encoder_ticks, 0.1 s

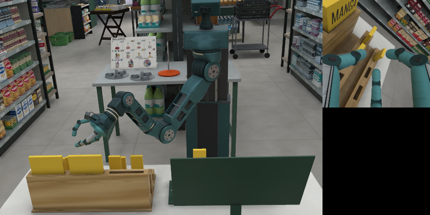R joints 49 39 107 13 -87 100, 456 -486 1083, 14 -82 -56, -97 -23 11, 43, tips 0 -30 152, 26 15 152, -26 15 152. Torso joints 631. Base. Camera 1604 69 1696, -91 -17 -37, -16 99 -5
2601,2491,3264,2198,1063,3188,43,0,-30,152,26,15,152,-26,15,152,631,0,0,2048

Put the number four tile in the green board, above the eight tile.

2640,2538,3121,2228,1167,3167,44,0,-30,152,25,15,152,-26,15,152,631,0,0,2048
